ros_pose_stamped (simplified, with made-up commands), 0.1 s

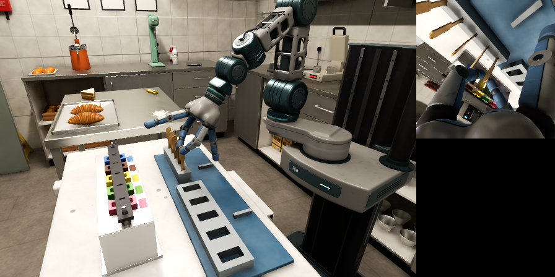R 495 -175 972, 58 -7 -81, 13 99 0, 12, tips 0 -16 157, 124 0 138, 0 16 158, -124 0 138. Base. Camera 776 420 1297, -48 -77 -41, -85 53 0
pose: {position: {x: 0.4954, y: -0.1748, z: 0.9722}, orientation: {x: 0.063, y: 0.949, z: -0.019, w: 0.307}}
gripper: {position: 0.0125}
thumb: {thumb_x: 0.0000, thumb_y: -0.0158, thumb_z: 0.1574}
index: {index_x: 0.1240, index_y: 0.0000, index_z: 0.1382}
middle: {middle_x: 0.0000, middle_y: 0.0157, middle_z: 0.1576}
ring: {ring_x: -0.1241, ring_y: 0.0000, ring_z: 0.1377}
base: {forward: 0.0000, left: 0.0000, turn_left: 0.000}

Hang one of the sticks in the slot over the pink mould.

pose: {position: {x: 0.4955, y: -0.1748, z: 0.9726}, orientation: {x: 0.063, y: 0.949, z: -0.019, w: 0.307}}
gripper: {position: 0.0058}
thumb: {thumb_x: 0.0000, thumb_y: -0.0108, thumb_z: 0.1574}
index: {index_x: 0.1231, index_y: 0.0000, index_z: 0.1389}
middle: {middle_x: 0.0000, middle_y: 0.0107, middle_z: 0.1576}
ring: {ring_x: -0.1242, ring_y: 0.0000, ring_z: 0.1376}
